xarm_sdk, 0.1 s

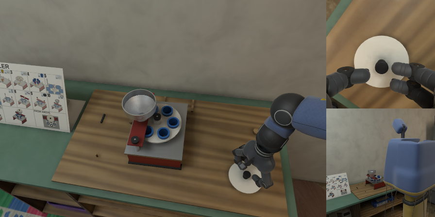R 489 -483 73, 0 0 -100, 87 50 0, 32, tips 0 -28 159, 15 27 160, -15 27 160. Camera 141 -215 907, 61 6 -79, 4 -100 -4
arm.set_servo_cartesian([489.0, -483.1, 72.6, 179.9, 0.0, 120.1])
arm.set_gripper_position(181)
arm.move_thumb(0.0, -28.4, 158.5)
arm.move_index(15.2, 26.5, 160.0)
arm.move_middle(-15.2, 26.6, 160.1)

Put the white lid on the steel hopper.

arm.set_servo_cartesian([489.2, -483.8, 53.6, 179.9, 0.0, 120.1])
arm.set_gripper_position(182)
arm.move_thumb(0.0, -28.5, 158.0)
arm.move_index(15.2, 26.8, 160.1)
arm.move_middle(-15.2, 26.9, 160.2)
